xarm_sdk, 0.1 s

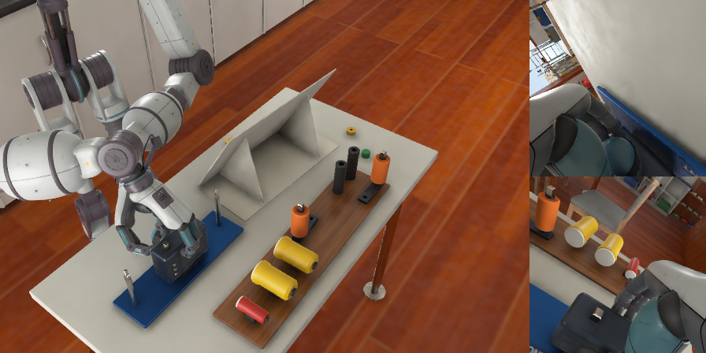R 653 -78 120, -6 -2 -100, 97 24 -7, 50, tips 21 24 153, 34 95 155, 9 95 154. L 590 -87 74, 93 30 -19, -23 91 34, 51, tips 23 -21 153, 34 -92 155, 9 -93 154. Base. Camera 1388 -404 1080, -56 45 -70, 63 78 0
right.set_servo_cartesian([652.8, -77.8, 119.7, -176.2, 0.1, 104.1])
right.set_gripper_position(358)
right.move_thumb(20.7, 24.1, 152.8)
right.move_index(33.5, 94.6, 154.6)
right.move_middle(9.4, 94.7, 154.5)
left.set_servo_cartesian([589.8, -86.6, 73.8, 119.1, 67.1, 135.0])
left.set_gripper_position(361)
left.move_thumb(22.7, -21.5, 153.2)
left.move_index(33.8, -91.8, 154.6)
left.move_middle(9.2, -93.1, 154.3)
base.move(0.0, 0.0, 0.0)

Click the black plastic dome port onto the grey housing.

right.set_servo_cartesian([650.6, -77.3, 116.0, -176.3, 0.2, 104.1])
right.set_gripper_position(252)
right.move_thumb(25.5, 59.1, 143.8)
right.move_index(31.4, 73.4, 150.5)
right.move_middle(8.0, 74.6, 148.4)
left.set_servo_cartesian([585.8, -87.1, 73.8, 119.2, 67.1, 134.9])
left.set_gripper_position(257)
left.move_thumb(24.9, -61.4, 141.9)
left.move_index(31.9, -71.7, 150.4)
left.move_middle(8.1, -73.0, 148.2)
